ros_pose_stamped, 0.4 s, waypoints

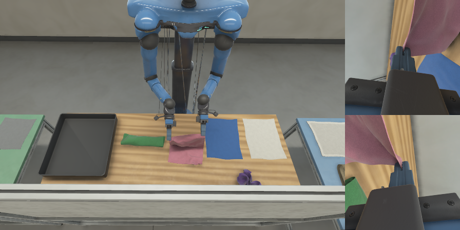R 502 -98 176, 86 0 -50, 50 0 86, 2. L 472 123 186, 87 0 -50, -50 0 -87, 2. Base. Camera 1026 -81 1278, -54 0 -84, -1 100 1
right_pose: {position: {x: 0.5022, y: -0.0982, z: 0.1761}, orientation: {x: 0.614, y: 0.613, z: 0.351, w: 0.353}}
right_gripper: {position: 0.0018}
left_pose: {position: {x: 0.4723, y: 0.1233, z: 0.1856}, orientation: {x: -0.610, y: 0.614, z: -0.354, w: 0.353}}
left_gripper: {position: 0.0018}
base: {forward: 0.0000, left: 0.0000, turn_left: 0.000}

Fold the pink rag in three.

right_pose: {position: {x: 0.5361, y: -0.0982, z: 0.1584}, orientation: {x: 0.617, y: 0.613, z: 0.350, w: 0.347}}
right_gripper: {position: 0.0000}
left_pose: {position: {x: 0.5085, y: 0.1234, z: 0.1648}, orientation: {x: -0.612, y: 0.616, z: -0.351, w: 0.350}}
left_gripper: {position: 0.0000}
base: {forward: 0.0000, left: 0.0002, turn_left: 0.000}
